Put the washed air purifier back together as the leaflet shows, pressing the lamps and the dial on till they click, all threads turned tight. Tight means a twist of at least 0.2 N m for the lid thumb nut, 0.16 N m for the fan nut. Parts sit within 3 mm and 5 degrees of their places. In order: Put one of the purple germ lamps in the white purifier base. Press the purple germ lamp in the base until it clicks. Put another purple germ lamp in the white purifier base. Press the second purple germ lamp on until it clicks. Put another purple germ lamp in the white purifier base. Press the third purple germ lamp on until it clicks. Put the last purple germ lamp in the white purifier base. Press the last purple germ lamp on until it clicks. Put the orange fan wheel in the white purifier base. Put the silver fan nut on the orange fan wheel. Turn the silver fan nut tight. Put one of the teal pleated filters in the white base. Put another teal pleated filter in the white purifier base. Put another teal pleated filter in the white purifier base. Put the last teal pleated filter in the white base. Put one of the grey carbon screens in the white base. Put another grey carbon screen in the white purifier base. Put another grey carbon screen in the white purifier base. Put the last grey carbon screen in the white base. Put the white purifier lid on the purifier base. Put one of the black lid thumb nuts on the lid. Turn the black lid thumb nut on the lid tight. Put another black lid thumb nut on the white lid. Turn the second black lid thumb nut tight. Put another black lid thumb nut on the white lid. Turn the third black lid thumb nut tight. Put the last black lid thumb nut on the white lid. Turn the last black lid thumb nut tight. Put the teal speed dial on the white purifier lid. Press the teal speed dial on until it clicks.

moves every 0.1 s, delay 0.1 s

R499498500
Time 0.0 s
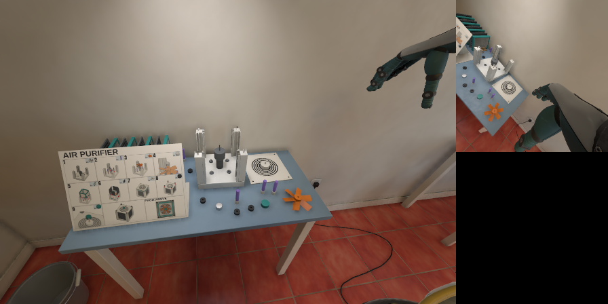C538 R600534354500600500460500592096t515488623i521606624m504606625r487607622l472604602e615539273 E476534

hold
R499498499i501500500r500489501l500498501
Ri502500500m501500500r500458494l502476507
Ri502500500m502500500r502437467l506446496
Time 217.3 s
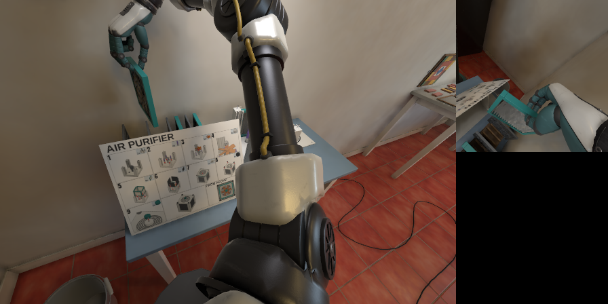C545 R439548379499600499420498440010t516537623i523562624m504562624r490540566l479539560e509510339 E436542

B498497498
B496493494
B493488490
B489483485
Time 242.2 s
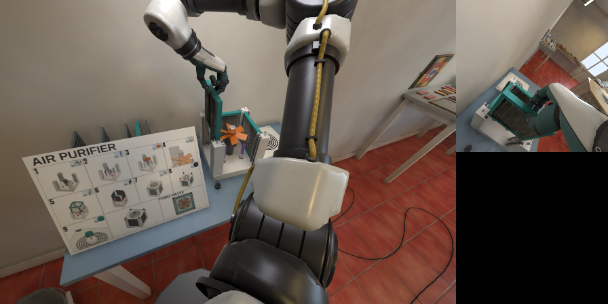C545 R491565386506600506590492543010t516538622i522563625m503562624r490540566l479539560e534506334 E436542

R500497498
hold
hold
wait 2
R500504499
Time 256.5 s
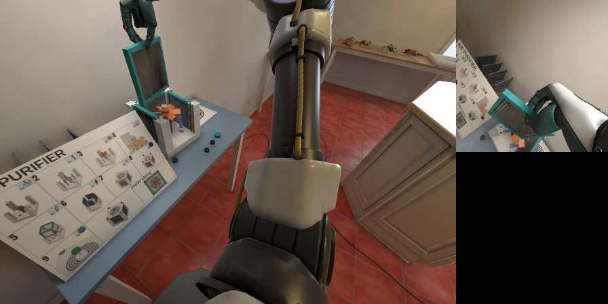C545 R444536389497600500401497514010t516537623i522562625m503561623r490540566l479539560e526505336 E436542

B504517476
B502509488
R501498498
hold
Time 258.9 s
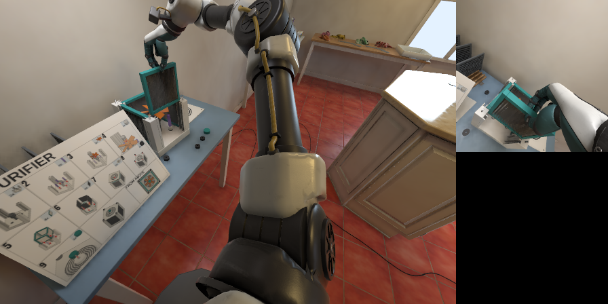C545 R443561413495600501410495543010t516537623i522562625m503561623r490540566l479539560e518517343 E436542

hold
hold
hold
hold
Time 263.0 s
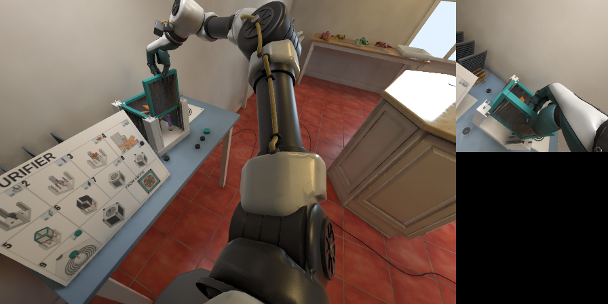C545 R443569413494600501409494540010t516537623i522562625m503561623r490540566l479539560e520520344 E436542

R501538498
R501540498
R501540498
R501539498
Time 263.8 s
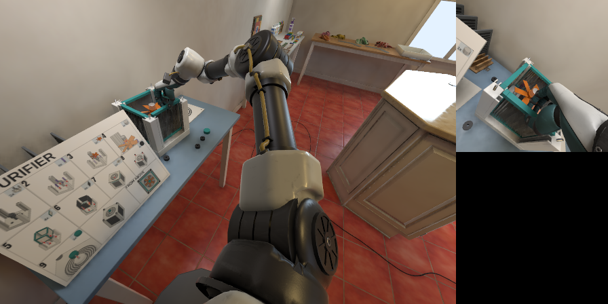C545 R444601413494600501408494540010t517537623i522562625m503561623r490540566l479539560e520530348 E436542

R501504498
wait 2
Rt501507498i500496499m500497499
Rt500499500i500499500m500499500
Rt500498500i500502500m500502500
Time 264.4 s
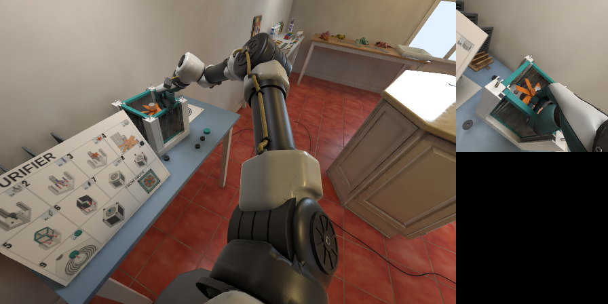C545 R443603413494600501409494540010t517536623i522563625m503561623r490540566l479539560e520532348 E436542

Rt500497500i500504500m500504500
hold
Rt500497500i500502500m500502500
Rt499495501i501500500m501501501
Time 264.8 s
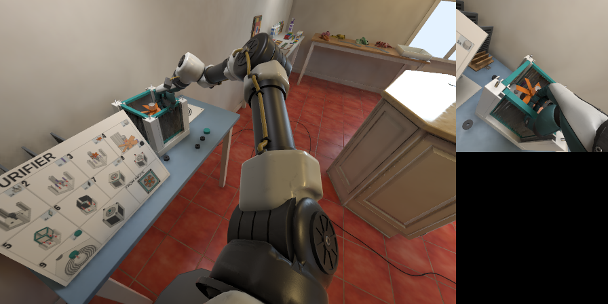C545 R444603413494600501409494540017t517533623i522566625m503565624r490540566l479539560e519532348 E436542

Rt499495501m502501501
Rt499496500i501500500m502502501
Rt499497500i501501500m502501501
R501494498
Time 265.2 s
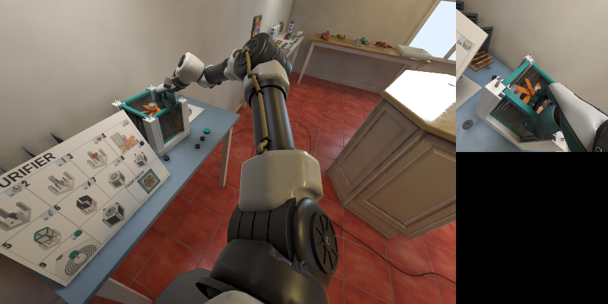C545 R444603413494600501409494540023t516528624i523566625m505566625r490540566l479539560e520532348 E436542

R501488498m501501500
R501478496500497499500
R502468492500492499500
R503467488500487499500
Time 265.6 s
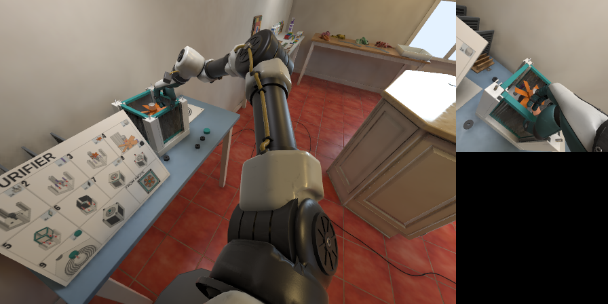C545 R444597413495600501407495537026t515527624i523567625m506567625r490540566l479539560e520530348 E436542

R505473483500484499500
R505479480500482499500
R505481480500481499500
R506481480500481499500
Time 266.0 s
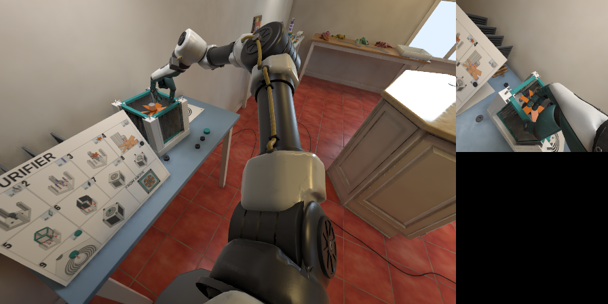C545 R445587406496600500401496513026t515527624i523567625m506567625r490540566l479539560e523527347 E436542

R506481479500481499500
R506481479500481498500
R505481479500482498500
R504482480500482499500
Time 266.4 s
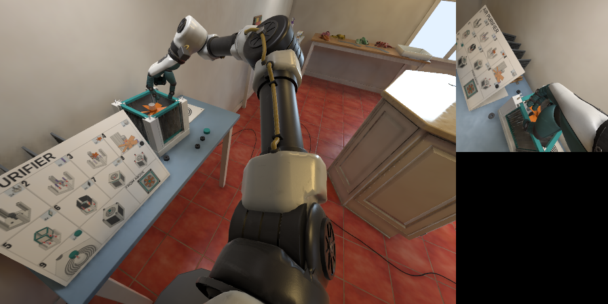C545 R448579398498600500401498485026t515527624i523567625m506567625r490540566l479539560e523524346 E436542

R505484482500483499500
R504488486500486499500
R503492491500490499500
R501496495500495499500
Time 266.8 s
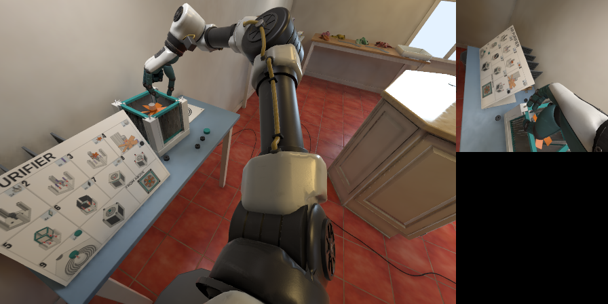C545 R449574392500600500407500462026t515527624i523567625m506567625r490540566l479539560e522521345 E436542

R501497497
hold
R501498498
hold
B500500503
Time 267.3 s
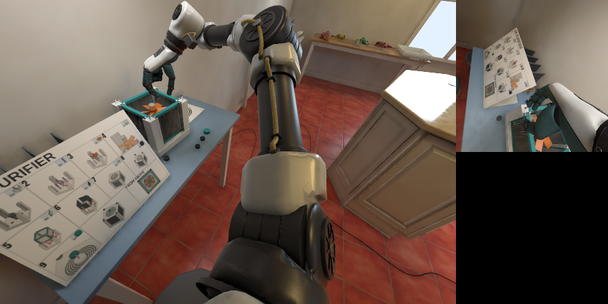C545 R449574392500600500408500460026t515527624i523567625m506567625r490540566l479539560e521521345 E436542

B501501511
B503501523
B504502535
B505503546
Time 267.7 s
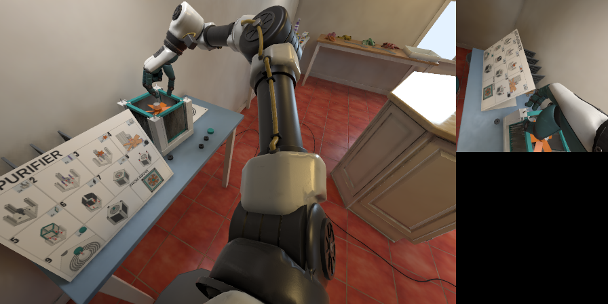C545 R449574392500600500408500460026t515527624i523567625m506567625r490540566l479539560e520521345 E436542

B507503556
B508504564
B508504569
B508505573
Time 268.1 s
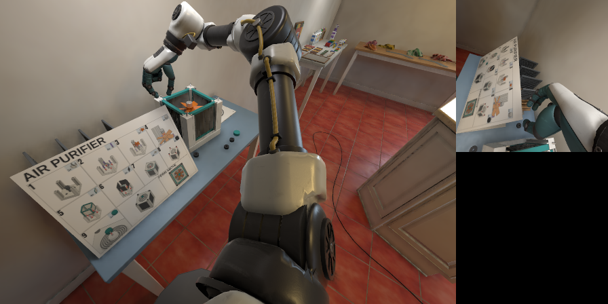C545 R449574391500600500408500460026t515527624i523567625m506567625r490540566l479539560e520521344 E436542

B508505576
B508505575
B508504573
B508504569
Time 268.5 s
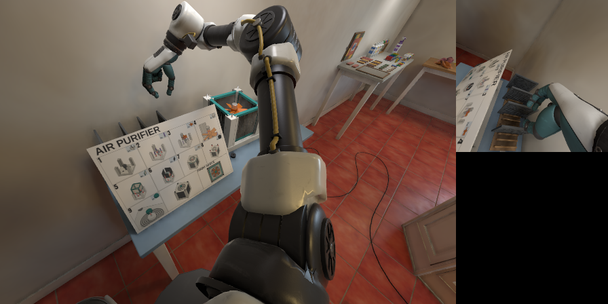C545 R449574391500600500408500460026t515527624i523567625m506567625r490540566l479539560e521521344 E436542

B507504563
B506503555
B505503545
B504502535
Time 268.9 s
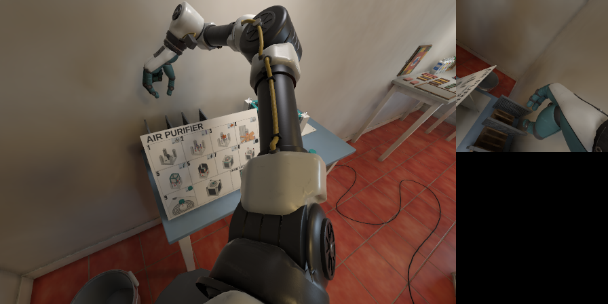C545 R449574391501600500408500460026t515527624i523567625m506567625r490540566l479539560e522521344 E436542

B502501524
B501500511
hold
hold
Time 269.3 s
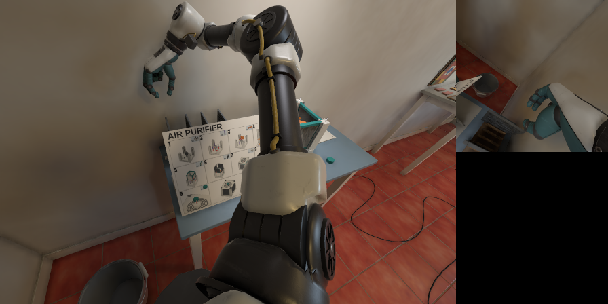C545 R450574392500600500408500460026t515527624i523567625m506568625r490540566l479539560e522521345 E436542

hold
hold
R500505498t500501500i500499500m500498500
R501514498t500502500i500500501m500499500
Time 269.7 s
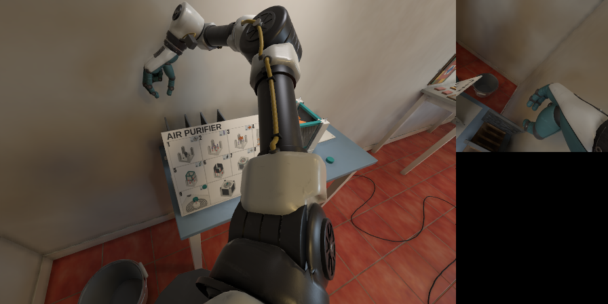C545 R449574392500600500408500460026t515527624i523567625m506568625r490540566l479539560e521521345 E436542

R501528497t500508498i500497499m500497499r500500499l500500498
R501538497t500501500i500499500m500499500r499500500l501500500
R500543497t500506499i500497499m500496499r500500499l500500499
R500541497t500498501i500501501m500500501r500500501l500500501
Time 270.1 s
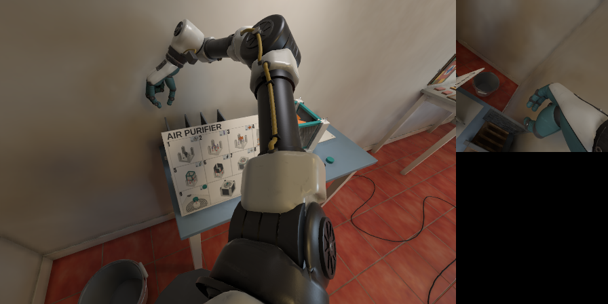C545 R449585391500600500408500460019t515531623i523565625m506565624r490540565l479539559e522525346 E436542

R500530498t501506499i500497500m500497500r500500499l500500499
R501518498t500499500i500500501m500500501r500500501l500500501
R501507498t500497501i500499500
Rm500501500
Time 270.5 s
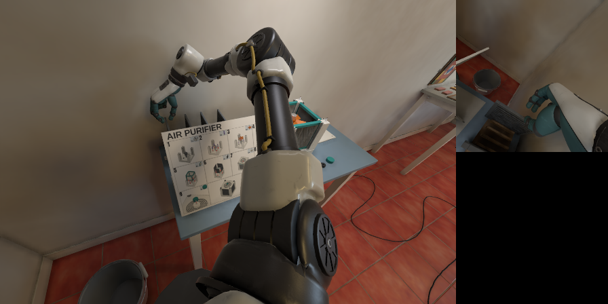C545 R449600391500600500408500460014t516534623i523564625m506563625r490540565l478539559e521530348 E436542

Rm500501500
hold
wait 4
R502502499
R503508500
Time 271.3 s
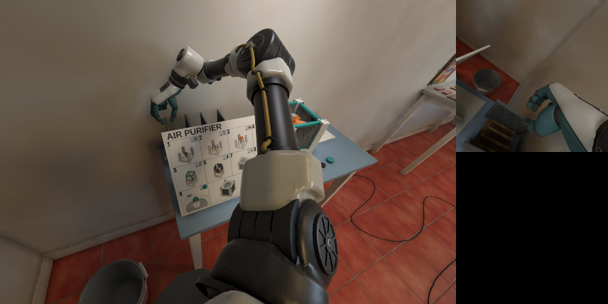C545 R449601391500600500408500460019t515529624i523564625m506564625r490540566l478539560e521530348 E436542

R504515500
R504519500
R503517499
R502511498
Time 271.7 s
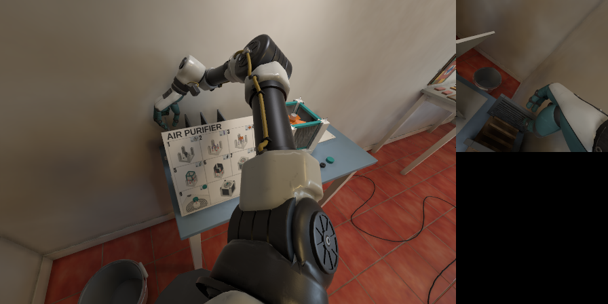C545 R450608392500600500408500460019t515529624i523564625m506564625r490540566l478539560e520532348 E436542

R501504498
hold
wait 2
Rt501510499i498493498m498493497
Rt502515496
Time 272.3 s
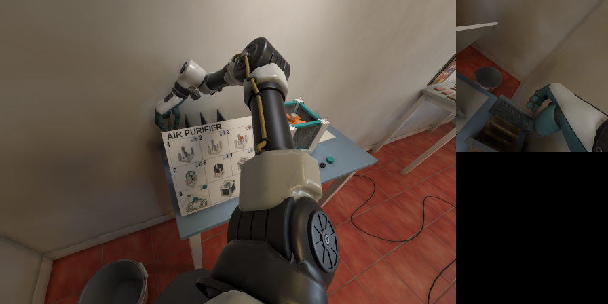C545 R451610392500600500408500460019t515529624i523564625m506564625r490540566l478539560e520534349 E436542

Rt502515496i499493498m499493497
Rt502515495i499493498m500493497
Rt502516493i499493497m500493496
Rt502516493
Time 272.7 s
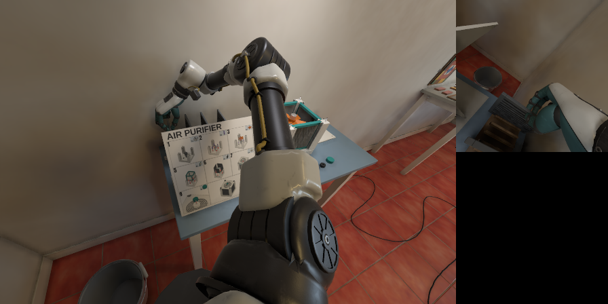C545 R451611392500600500408500460002t517540623i522558624m505558622r490540566l478539560e520534349 E436542

Rm500494497
hold
hold
R500491498
R500482498
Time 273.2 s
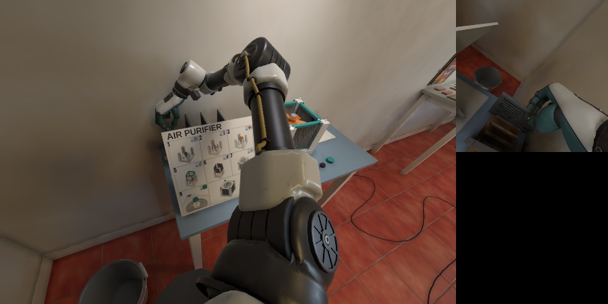C545 R451610392500600500408500460002t517541622i521558623m504558622r490540566l478539560e520534349 E436542

R501468499500502501500
R503456499500504501500
R504447500500507501500
R506444501500511501500
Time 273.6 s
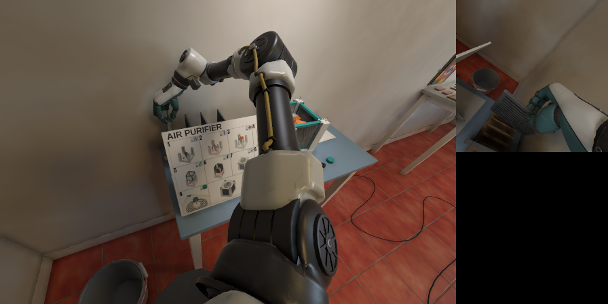C545 R451599392499600500407499462002t517542622i521559624m504557622r490540566l478539560e524530348 E436542

R507444502499512501500
R507444502499512501500
R506443502500512501500
R506444501500512501500
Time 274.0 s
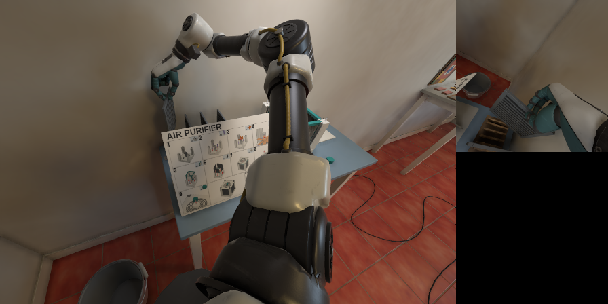C545 R453575394497600500402497478002t518542622i521559624m504557622r490540566l478539560e531524345 E436542

R507444501500512502500
R507444502500512502500
R506447502500511501500
R505451501500511501500
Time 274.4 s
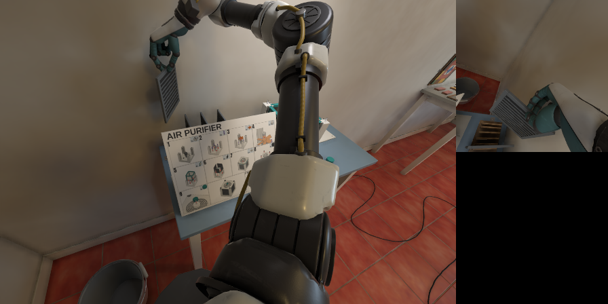C545 R455552395495600500400495496002t518542622i521559624m504557622r490540566l478539560e534517341 E436542

R504465500500509501500
R503478500500506501500
R502491499
hold
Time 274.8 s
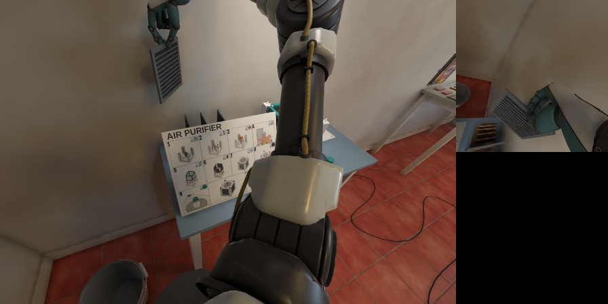C545 R457537396493600501401493510001t518542622i521559624m504557622r490540566l478539560e533511338 E436542

hold
R501498497501500500500
hold
B500500497
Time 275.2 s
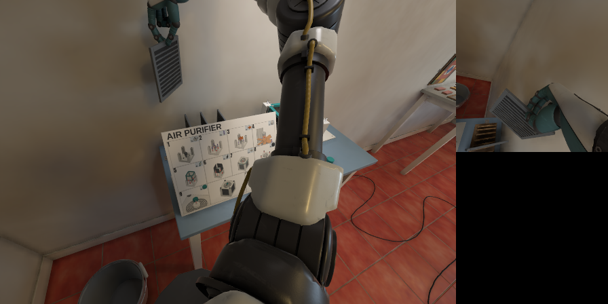C545 R457536396493600501401493510001t518542622i521559624m504557622r490540566l478539560e533511338 E436542

R500498498 B499500489
B498501477
B497501465
B496501454
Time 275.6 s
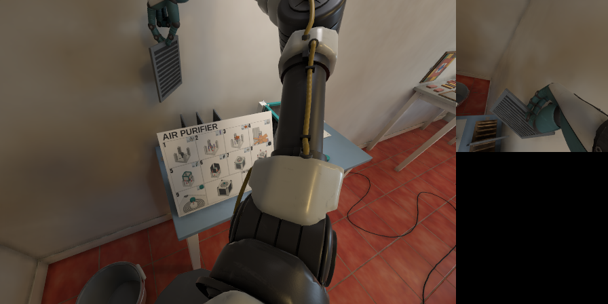C545 R457536396494600501401493510001t518542622i521559624m504557622r490540566l478539560e533511338 E436542

B495502445
B494502437
B494502431
B493503427
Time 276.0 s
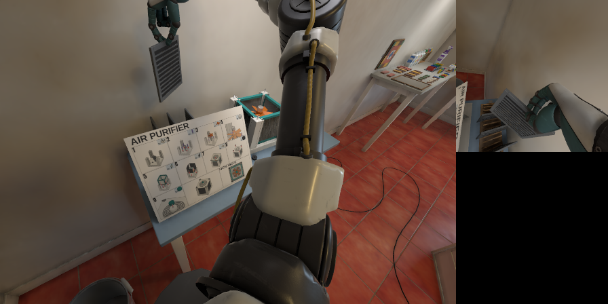C545 R457536396493600501401493510001t518542622i521559624m504557622r490540566l478539560e533511338 E436542

B493503424
B493502424
B494502427
B494503431
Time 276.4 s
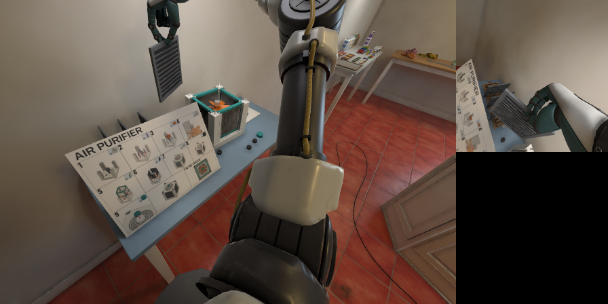C545 R457536396493600501401493510001t518542622i521559624m504557622r490540566l478539560e533511338 E436542

B495503436
B495502445
B496501453
B497501464
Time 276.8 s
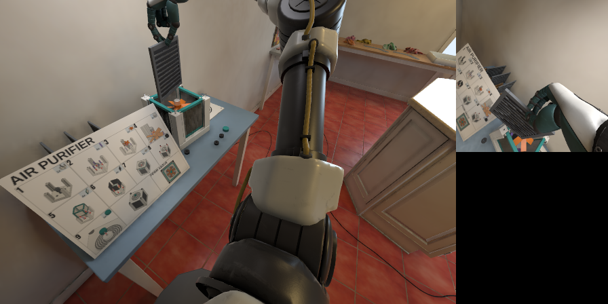C545 R457536396493600501401493510001t518542622i521559624m504557622r490540566l478539560e533511338 E436542

B498501475
B499500488
hold
hold
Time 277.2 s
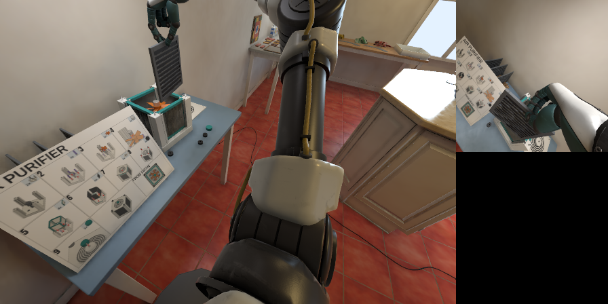C545 R457536396493600501401493510001t518542622i521559624m504557622r490540566l478539560e533511338 E436542

hold
hold
hold
R500502502500502500500
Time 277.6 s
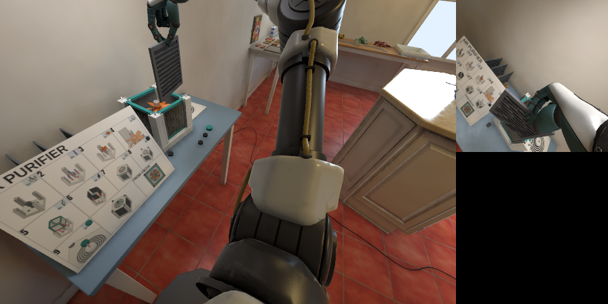C545 R457536396493600501401493510001t518542622i521559624m504557622r490540566l478539560e533511338 E436542

R498507507500504501500
R494516516500506501500
R492523524501509501500
R490529530501511501500
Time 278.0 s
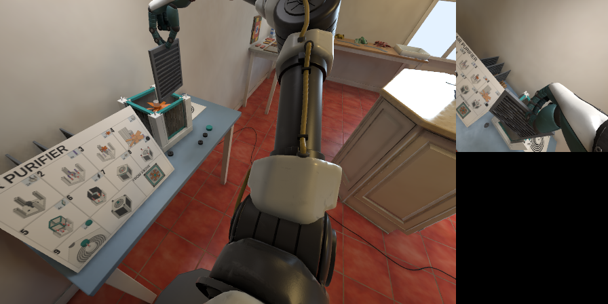C545 R456540400492600501401492515001t518542622i521559624m504557622r490540566l478539560e531512339 E436542

R489531532501511502500
R490531529501510502500
R492528523501509501500
R495521513501506501500
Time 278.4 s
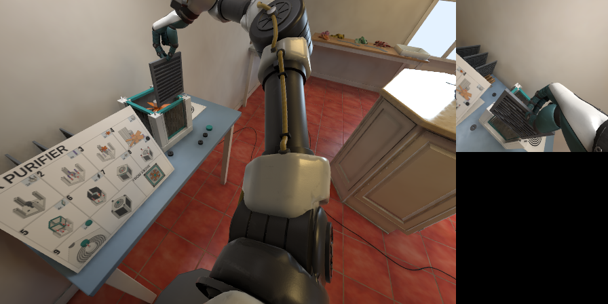C545 R451554414491600503405490530001t518542622i521560624m504557622r490540566l478539560e524518343 E436542

R498512504501503501500
R501505499
hold
hold
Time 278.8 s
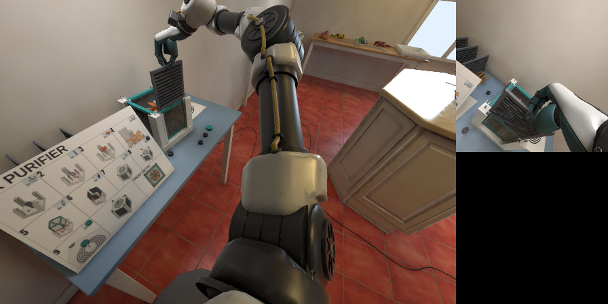C545 R450561418490599504407490536001t518542622i521560624m504557622r490540566l478539560e522521344 E436542

hold
hold
hold
hold
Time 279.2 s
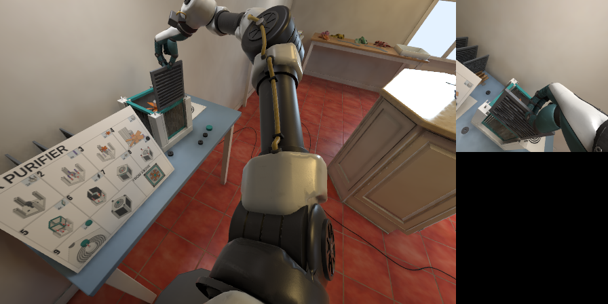C545 R450561418490599505407489536001t518542622i521560624m504557622r490540566l478539560e522521344 E436542

R501499498499500499500
R501499499498499498500
R501499499498498498500
R500499499498498498500
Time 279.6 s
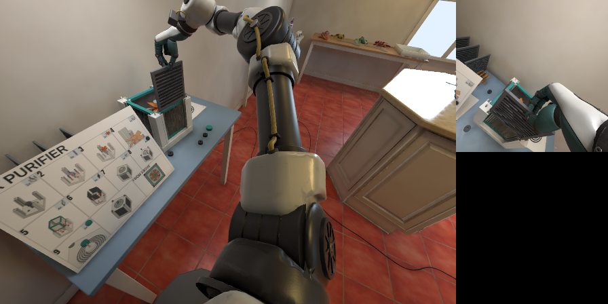C545 R450562419492600503407492535001t518542622i521560624m504557622r490540566l478539560e520521345 E436542

hold
hold
hold
hold
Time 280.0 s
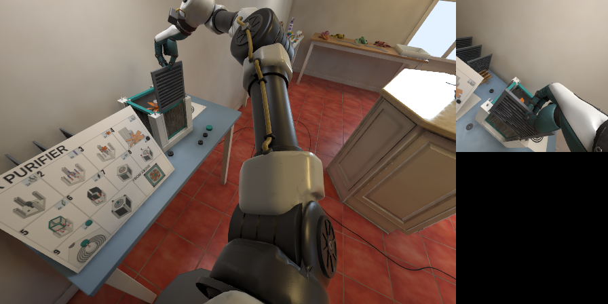C545 R450562419494600501406494534001t518542622i521560624m504557622r490540566l478539560e517522345 E436542

hold
R501499497
hold
R502498497
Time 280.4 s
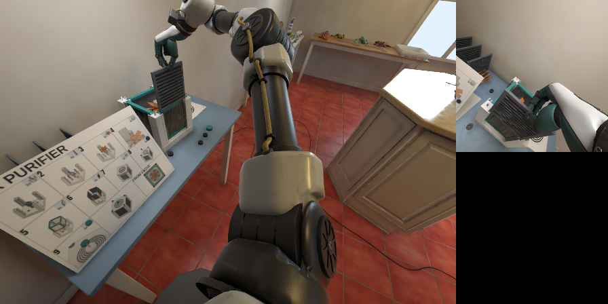C545 R450562419494600501406494534001t518542622i521560624m504557622r490540566l478539560e517522345 E436542

hold
hold
hold
hold
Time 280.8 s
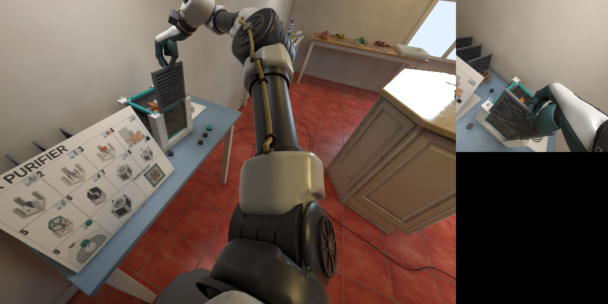C545 R450562419494600501406494534001t518542622i521560624m504557622r490540566l478539560e518522345 E436542

hold
hold
R500497497499500500500
R500497498499499500500
hold
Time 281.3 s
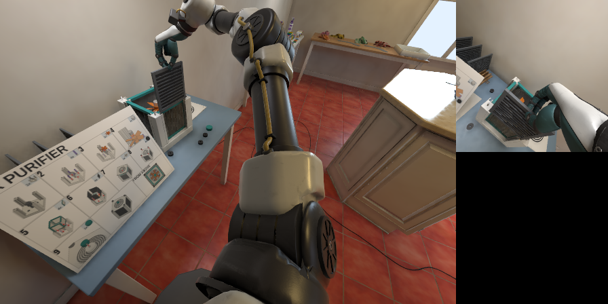C545 R450562419494600500406494534001t518542622i521560624m504557622r490540566l478539560e517522345 E436542

hold
hold
hold
hold
